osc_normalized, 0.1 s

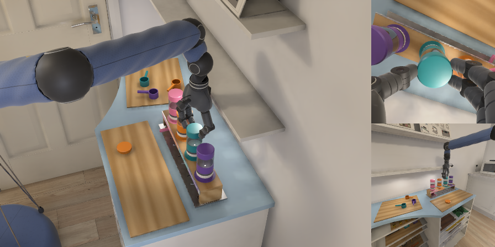R 833 -467 207, -3 4 -100, -23 97 5, 48, tips 0 -35 176, 15 36 178, -15 36 178. Camera 363 -1403 1152, 31 68 -66, 90 -43 -1

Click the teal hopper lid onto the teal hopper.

[-0.002, 0.000, 0.010, 0.000, 0.000, 0.000, 0.57, 0.000, -0.084, 0.039, 0.000, 0.065, 0.024, 0.000, 0.069, 0.024]
